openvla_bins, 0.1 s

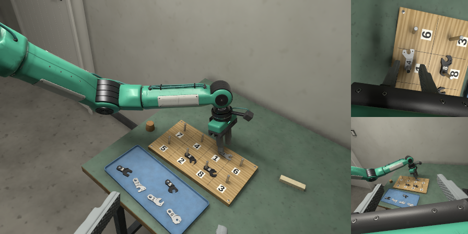R -13 111 287, 30 -41 86, 95 23 -22, 110. L 177 101 980, 16 84 52, -64 49 -59, 39. Camera 1617, 6 -73 -68

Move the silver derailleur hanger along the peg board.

128 128 128 128 128 128 255 128 132 132 128 128 128 69
